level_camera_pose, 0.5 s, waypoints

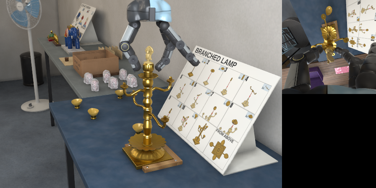R 21 234 885, 0 100 0, 99 0 11, 37, tips 0 -31 176, 30 125 157, 0 29 178, -30 122 160. Base. Camera 522, 0 34 94, 100 -1 0
R505558471500600500599500511037t500500500i500500500m500500500r500500500 B500500500

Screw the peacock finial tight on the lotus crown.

R505558471500600500547500588037r500502498
